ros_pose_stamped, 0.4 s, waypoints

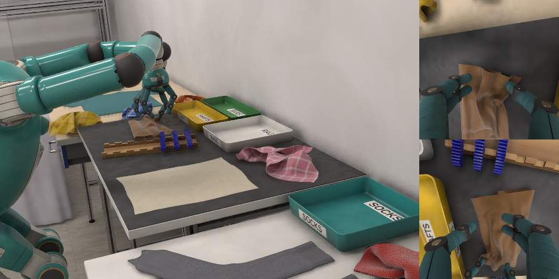R 539 -84 74, 1 0 -100, -100 3 -1, 43, tips 0 -31 145, 12 30 147, -12 30 147. L 539 80 29, -30 4 -95, 95 -12 -30, 59, tips 0 38 145, 12 -38 146, -12 -38 146. Base. Camera 115 -1749 498, 32 90 -30, 93 -36 -8
right_pose: {position: {x: 0.5389, y: -0.0844, z: 0.0741}, orientation: {x: -0.697, y: 0.717, z: -0.003, w: 0.004}}
right_gripper: {position: 0.0432}
right_thumb: {thumb_x: 0.0000, thumb_y: -0.0306, thumb_z: 0.1451}
right_index: {index_x: 0.0115, index_y: 0.0297, index_z: 0.1467}
right_middle: {middle_x: -0.0115, middle_y: 0.0296, middle_z: 0.1465}
left_pose: {position: {x: 0.5390, y: 0.0800, z: 0.0287}, orientation: {x: -0.740, y: -0.655, z: 0.098, w: 0.116}}
left_gripper: {position: 0.0591}
left_thumb: {thumb_x: 0.0000, thumb_y: 0.0383, thumb_z: 0.1454}
left_index: {index_x: 0.0115, index_y: -0.0377, index_z: 0.1465}
left_middle: {middle_x: -0.0115, middle_y: -0.0379, middle_z: 0.1464}
base: {forward: 0.0000, left: 0.0000, turn_left: 0.000}

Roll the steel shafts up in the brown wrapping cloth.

right_pose: {position: {x: 0.5391, y: -0.0845, z: 0.0740}, orientation: {x: -0.697, y: 0.717, z: -0.003, w: 0.004}}
right_gripper: {position: 0.0439}
right_thumb: {thumb_x: 0.0000, thumb_y: -0.0314, thumb_z: 0.1456}
right_index: {index_x: 0.0115, index_y: 0.0302, index_z: 0.1467}
right_middle: {middle_x: -0.0115, middle_y: 0.0302, middle_z: 0.1465}
left_pose: {position: {x: 0.5647, y: 0.0785, z: 0.0265}, orientation: {x: -0.740, y: -0.655, z: 0.100, w: 0.118}}
left_gripper: {position: 0.0613}
left_thumb: {thumb_x: 0.0000, thumb_y: 0.0420, thumb_z: 0.1461}
left_index: {index_x: 0.0115, index_y: -0.0382, index_z: 0.1465}
left_middle: {middle_x: -0.0115, middle_y: -0.0384, middle_z: 0.1464}
